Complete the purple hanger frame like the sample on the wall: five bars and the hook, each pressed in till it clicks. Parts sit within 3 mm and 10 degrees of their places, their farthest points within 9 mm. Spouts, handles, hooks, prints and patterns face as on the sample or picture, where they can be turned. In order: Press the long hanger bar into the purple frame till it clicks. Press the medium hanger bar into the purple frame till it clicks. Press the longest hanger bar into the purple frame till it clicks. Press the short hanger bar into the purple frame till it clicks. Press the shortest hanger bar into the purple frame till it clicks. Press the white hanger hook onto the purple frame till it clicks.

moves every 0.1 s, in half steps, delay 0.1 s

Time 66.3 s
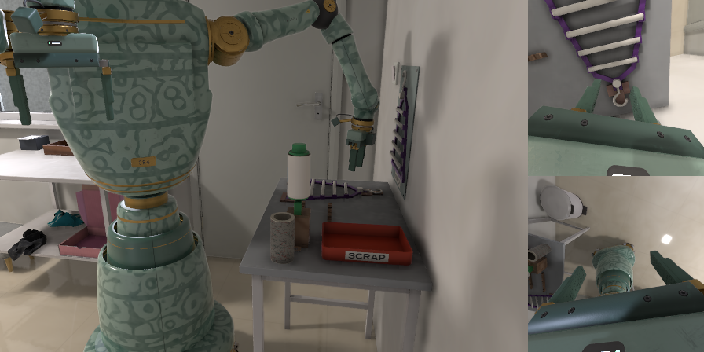C516 R420518397501600500406501466110e348462391 L571575538494600505558499581050e540457542

L465462505
L478478505
L489490503
hold
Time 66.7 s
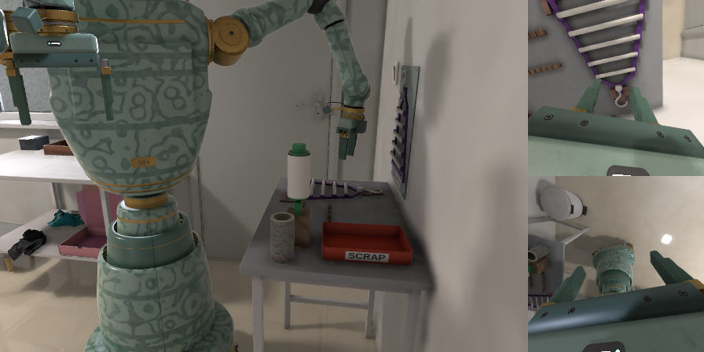C516 R420518397501600500406501466110e348462391 L565569539494600505558499581050e536450543

hold
hold
hold
hold
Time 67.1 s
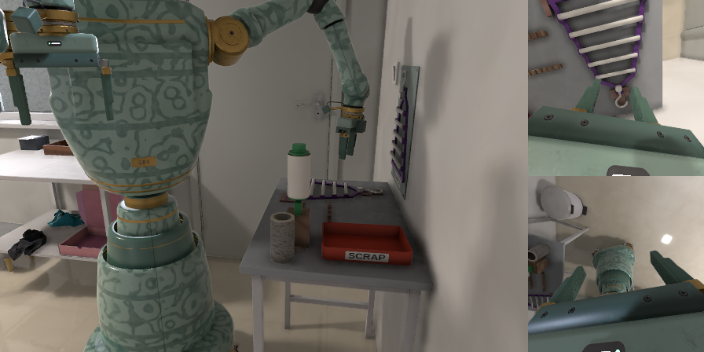C516 R420518397501600500406501466110e348462391 L565569539493600505558500581050e536450543

hold
hold
hold
hold
